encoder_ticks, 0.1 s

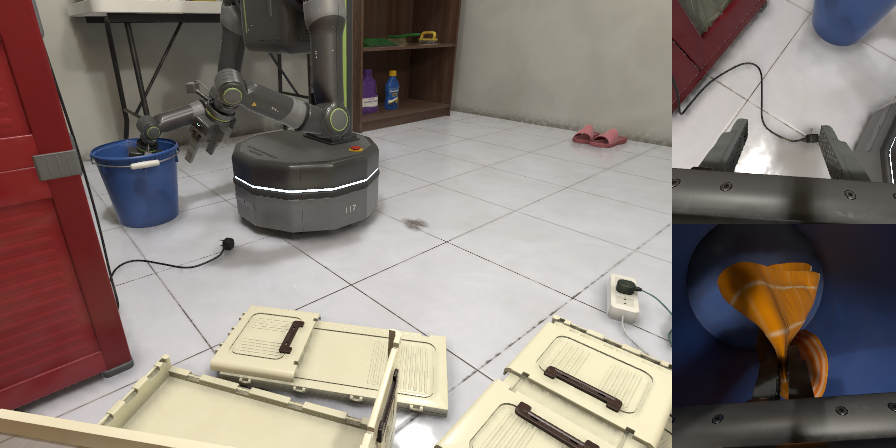R joints 10 7 70 -11 -68 -75, 487 -338 138, 20 -29 -94, 96 -13 25, 7. L joints 3 11 114 41 -94 -49, 442 172 340, 27 -52 -81, -88 -47 0, 70. Torso joints 244. Camera 820 1244 634, -55 -72 -42, -79 61 -1
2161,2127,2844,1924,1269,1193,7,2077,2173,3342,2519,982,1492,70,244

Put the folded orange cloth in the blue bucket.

2171,2143,2828,1998,1217,1153,0,2077,2173,3342,2519,982,1492,70,244
